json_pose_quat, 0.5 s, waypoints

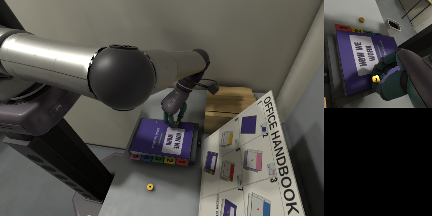R 428 133 62, 0 -1 -100, -67 -74 1, 9, tips 11 34 123, 24 58 125, 5 59 126, -10 43 56, -22 42 51. Base. Camera 535 -267 586, -25 64 -72, 97 22 -13
{"arm": {"position": [0.428, 0.133, 0.062], "rotation": [0.003, 0.934, -0.357, -0.001], "gripper": 0.009, "thumb": [0.011, 0.034, 0.123], "index": [0.024, 0.058, 0.125], "middle": [0.005, 0.059, 0.126], "ring": [-0.010, 0.043, 0.056], "little": [-0.022, 0.042, 0.051]}, "base": [0.000, 0.000, 0.000]}

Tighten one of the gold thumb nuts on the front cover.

{"arm": {"rotation": [0.002, 0.933, -0.359, 0.000], "gripper": 0.036, "thumb": [0.013, 0.021, 0.124], "index": [0.024, 0.073, 0.125], "middle": [0.006, 0.073, 0.125], "ring": [-0.010, 0.040, 0.060], "little": [-0.021, 0.040, 0.053]}}
